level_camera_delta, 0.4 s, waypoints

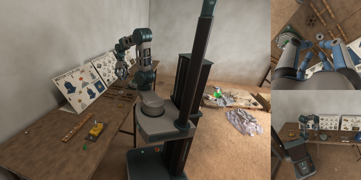R -122 464 1071, 0 100 1, -97 0 24, 34, tips 0 -27 157, 27 0 157, 0 26 157, -27 0 157. Base. Camera 617, 0 49 87, 100 1 0

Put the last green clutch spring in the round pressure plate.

R417481380499491501501t500500500i500500500m500499500r499500500 B500500500
